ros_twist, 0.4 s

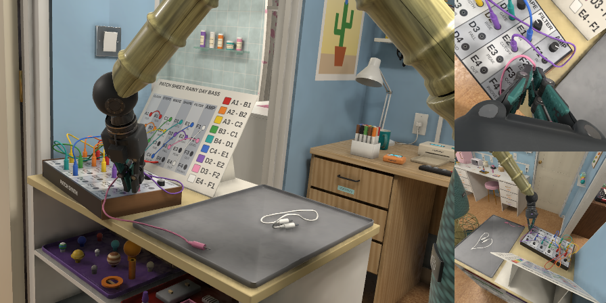R 783 -322 898, 4 -46 -89, -100 -6 -1, 6. Base. Camera 329 594 1217, 25 -94 -23, -96 -27 8

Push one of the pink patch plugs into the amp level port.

twist: {linear: {x: 0.001, y: 0.002, z: -0.024}, angular: {x: 0.00, y: 0.00, z: 0.00}}
gripper: {position: 0.000}
cmd_vel: {linear: {x: 0.000, y: 0.000}, angular: {z: 0.000}}
